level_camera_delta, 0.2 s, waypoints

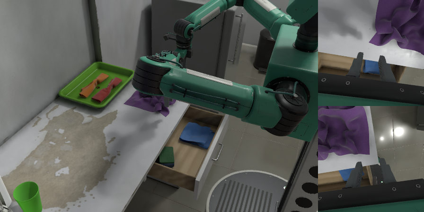R 117 810 1307, 1 100 1, 42 -1 91, 37. L 49 854 1110, 0 100 0, 41 0 91, 34. Base. Camera 1692, 0 62 78, 100 -1 0

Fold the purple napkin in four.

R500530480499499500500 L488508508500500501499 B500500500
